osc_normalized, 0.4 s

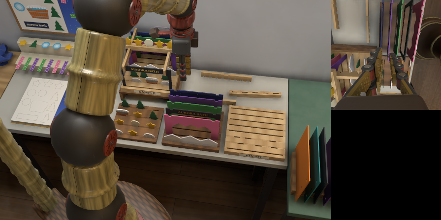R 533 211 237, -1 -1 -100, -78 -63 2, 14. Base. Camera -62 -368 1172, 39 45 -81, 70 -71 -6

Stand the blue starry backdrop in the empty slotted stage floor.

[0.019, 0.057, -0.288, 0.006, -0.001, -0.085, 0.80, 0.000, 0.000, 0.000]
